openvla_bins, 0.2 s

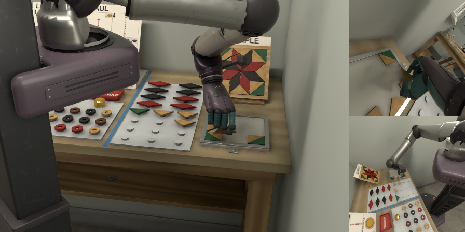R 136 43 1174, 2 90 44, 28 42 -86, 16, tips 17 24 107, 17 68 108, 6 43 69, -10 41 62, -21 39 56. Base. Camera 608, 0 -89 -46

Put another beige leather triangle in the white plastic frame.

140 134 125 127 158 145 37 128 128 128 128 128 128 128 128 128 128 128 128 128 128 128 128 128 128
